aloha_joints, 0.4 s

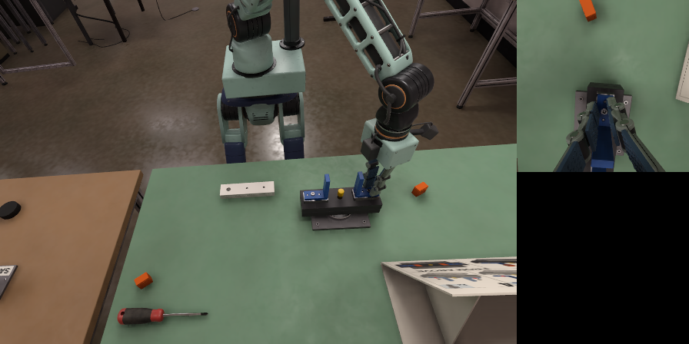R joints -23 41 12 90 -10 50 -71, 496 290 104, 0 0 -100, 94 35 0, 15. Torso joints 405. Base. Camera 925 68 705, -63 -8 -77, 0 99 -10
[-0.409, 0.713, 0.212, 1.566, -0.179, 0.880, -1.241, 0.11, 0.405, 0.000, 0.000, 0.000]

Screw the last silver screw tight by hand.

[-0.393, 0.719, 0.236, 1.569, -0.205, 0.877, -1.315, 0.00, 0.405, 0.000, 0.000, 0.000]
